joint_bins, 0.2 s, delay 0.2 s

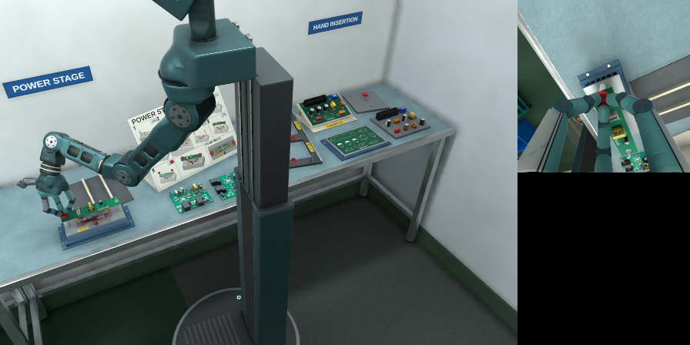R joints 41 35 70 40 -98 104, 495 -274 122, 0 -1 -100, -73 -68 1, 9, tips 0 -14 153, 11 7 152, -10 6 151. Torso joints 741. Base. Camera 271 981 1145, -28 -73 -62, -93 37 -1

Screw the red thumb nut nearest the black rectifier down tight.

117 116 152 77 156 216 16 128 128 128 128 128 128 128 128 128 128 128 128 128
